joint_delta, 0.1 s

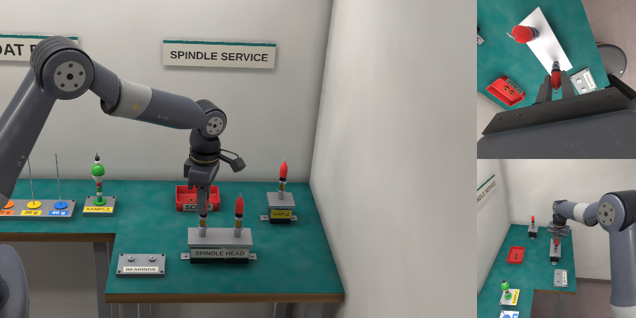R joints -9 44 69 0 68 41, 581 80 150, -1 0 -100, -54 -84 0, 19. Torso joints 490. Base. Camera 186 -1042 921, 34 81 -48, 93 -36 6

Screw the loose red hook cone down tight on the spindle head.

R499503497496499768481 B500500500
